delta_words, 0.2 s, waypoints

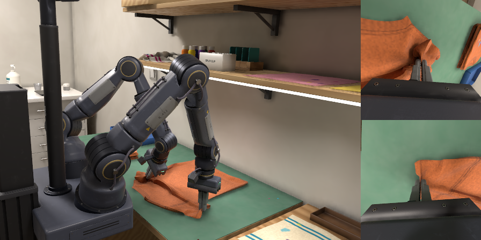R 103 588 1067, 0 100 0, -90 0 44, 2. L -116 577 1305, -34 82 46, -49 -57 66, 3. Base. Camera 615, 1 24 97, 100 -4 0

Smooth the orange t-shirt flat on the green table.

R right 0 tipaway 0 close 2 L left 4 up 1 away 5 close 2 B500500500
